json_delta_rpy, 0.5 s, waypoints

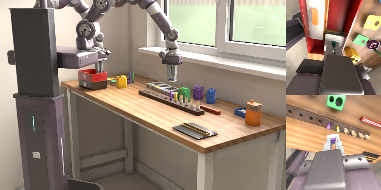R 152 -621 971, 0 0 -100, -13 -99 0, 16. L 385 -69 923, 0 0 -100, 87 -49 0, 11. Base. Camera -1670 -1185 1371, 90 36 -25, 37 -93 -1

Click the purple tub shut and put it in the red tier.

{"right": {"position": {"x": -0.1, "y": -0.1, "z": 0.0}, "rotation": {"roll": 0.1, "pitch": 0.0, "yaw": 0.1}, "grip": 0.00}, "left": {"position": {"x": 0.2, "y": 0.1, "z": -1.7}, "rotation": {"roll": 0.0, "pitch": -0.1, "yaw": 0.0}, "grip": 0.23}, "base": {"forward": -0.1, "left": 0.0, "turn_left": 0.0}}
